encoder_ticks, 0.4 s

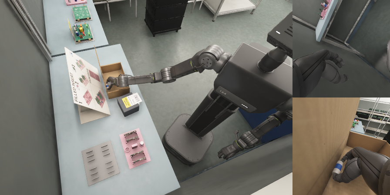R joints 4 31 34 68 -15 -61 102, 365 -714 878, 43 -26 -86, -52 -85 0, 23, tips 13 14 104, 12 63 105, 5 37 61, -9 34 54, -18 33 49. L joints -49 18 -10 129 -1 -42 -19, 223 186 818, 11 26 -96, -81 58 7, 28, tips 12 -19 105, 19 -59 105, 6 -60 105, -8 -33 55, -18 -33 50. Torso joints 840. Base. Camera 728 -132 1839, -43 -28 -86, -63 77 7
2094,2406,2434,2824,1878,1350,3211,23,13,14,104,12,63,105,5,37,61,-9,34,54,-18,33,49,1496,2251,1929,3519,2034,1565,1830,28,12,-19,105,19,-59,105,6,-60,105,-8,-33,55,-18,-33,50,840,0,0,2048

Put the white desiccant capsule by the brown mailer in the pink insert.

2050,2402,2454,2912,1904,1316,3176,8,14,26,103,14,49,103,5,37,56,-9,34,51,-17,33,47,1495,2251,1929,3519,2034,1565,1830,27,12,-19,105,19,-59,105,6,-60,105,-8,-33,55,-18,-33,50,840,0,0,2048
